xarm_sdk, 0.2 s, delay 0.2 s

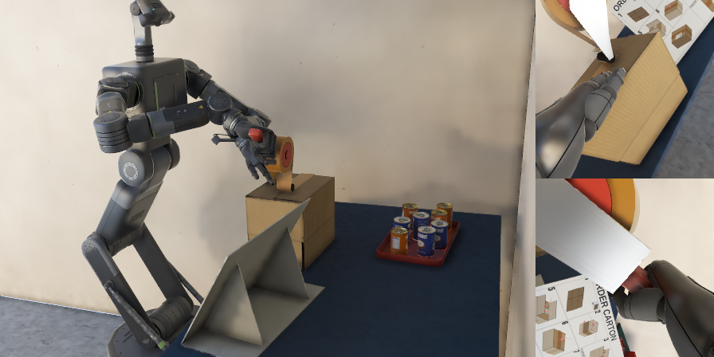R 610 -353 1109, 36 -51 -78, 91 36 19, 0, tips 38 65 101, 20 41 66, 5 40 65, -10 36 62, -23 34 59. L 452 -83 949, 13 -7 -99, -86 48 -15, 30, tips 55 -104 74, 27 -144 96, 4 -155 100, -18 -144 98, -40 -122 85. Base. Camera 1307 -1850 1592, -40 87 -30, 91 41 -4
right.set_servo_cartesian([609.6, -353.4, 1109.3, 166.4, 37.0, 103.4])
right.set_gripper_position(0)
right.move_thumb(38.2, 65.3, 101.2)
right.move_index(20.5, 40.7, 65.8)
right.move_middle(5.4, 39.8, 65.0)
right.move_ring(-9.7, 35.5, 61.7)
right.move_little(-22.9, 34.1, 59.2)
left.set_servo_cartesian([451.7, -83.2, 948.9, -171.4, 0.3, -119.3])
left.set_gripper_position(269)
left.move_thumb(55.4, -104.0, 74.0)
left.move_index(26.8, -143.9, 96.3)
left.move_middle(4.0, -154.7, 100.2)
left.move_ring(-18.0, -144.1, 97.6)
left.move_little(-40.0, -122.5, 85.4)
base.move(0.0, 0.0, 0.0)

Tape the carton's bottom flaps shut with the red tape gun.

right.set_servo_cartesian([610.6, -368.6, 1104.9, 166.3, 36.0, 103.3])
right.move_thumb(34.2, 71.9, 97.5)
right.move_index(21.4, 44.8, 52.9)
right.move_middle(5.7, 46.7, 57.0)
right.move_ring(-9.7, 41.5, 49.7)
right.move_little(-22.3, 39.3, 44.4)
left.set_servo_cartesian([449.9, -81.4, 941.8, -173.7, 0.1, -119.2])
left.set_gripper_position(136)
left.move_thumb(55.4, -104.0, 73.9)
left.move_index(26.7, -143.4, 96.8)
left.move_middle(4.8, -142.0, 112.9)
left.move_ring(-16.8, -139.9, 101.7)
left.move_little(-40.0, -122.5, 85.5)
base.move(-0.1, 0.1, 0.0)
